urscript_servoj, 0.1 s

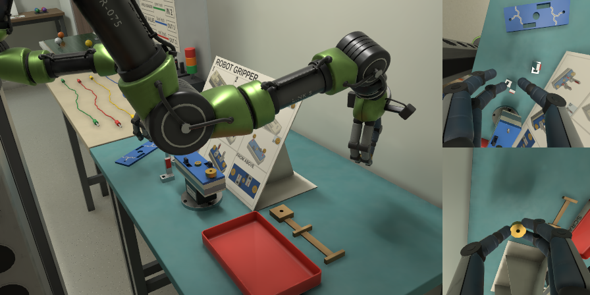R joints -1 15 87 21 -67 147, 622 -177 151, 1 0 -100, -85 -52 -1, 15, tips 0 -16 144, 12 17 146, -12 16 146. L joints -19 -38 130 -32 -72 -134, 253 229 123, -12 10 -99, 90 44 -6, 25, tips 0 11 146, 12 -40 147, -12 -23 147. Torso joints 750. Base. Camera 88 -821 584, 28 85 -45, 93 -35 -7
servoj([-0.0110, 0.2683, 1.5100, 0.3704, -1.1719, 2.5630]) # right
rq_move(225) # right
set_thumb([0.000, -0.016, 0.144]) # right
set_index([0.012, 0.017, 0.146]) # right
set_middle([-0.012, 0.016, 0.146]) # right
servoj([-0.3315, -0.6638, 2.2701, -0.5541, -1.2503, -2.3302]) # left
rq_move(203) # left
set_thumb([0.000, 0.011, 0.146]) # left
set_index([0.012, -0.040, 0.147]) # left
set_middle([-0.012, -0.023, 0.147]) # left
set_torso([0.750])
set_base([0.000, 0.000, 0.0000])

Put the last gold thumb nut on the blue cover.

servoj([-0.0350, 0.2633, 1.5391, 0.3552, -1.1900, 2.5979]) # right
rq_move(254) # right
set_thumb([0.000, -0.003, 0.139]) # right
set_index([0.012, 0.005, 0.142]) # right
set_middle([-0.012, 0.005, 0.142]) # right
rq_move(204) # left
set_index([0.012, -0.041, 0.147]) # left
set_middle([-0.012, -0.022, 0.147]) # left
set_base([0.000, 0.000, 0.0001])
